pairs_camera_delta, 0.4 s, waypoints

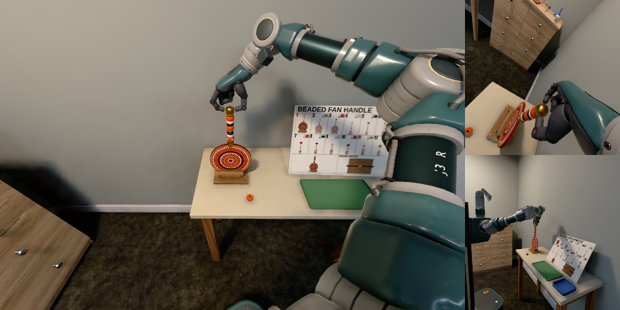R -9 -140 511, 1 74 67, -100 -3 5, 19, tips 18 23 106, 18 69 108, 6 44 63, -10 43 56, -22 41 51. Base. Head -25 42. Camera 553, 0 -74 -67

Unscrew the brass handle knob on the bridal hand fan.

position x=+1 y=+1 z=-2 rotation rx=+0.5 ry=+34.3 rz=+31.8 grip=-1 thumb thumb_x=-1 thumb_y=+0 thumb_z=+0 index index_x=-1 index_y=+1 index_z=-1 middle middle_x=+0 middle_y=-1 middle_z=+11 ring ring_x=+0 ring_y=-2 ring_z=+7 little little_x=+1 little_y=-2 little_z=+6 | base forward=+0 left=+0 turn_left=+0.0 | head pan=+0.1 tilt=+0.0
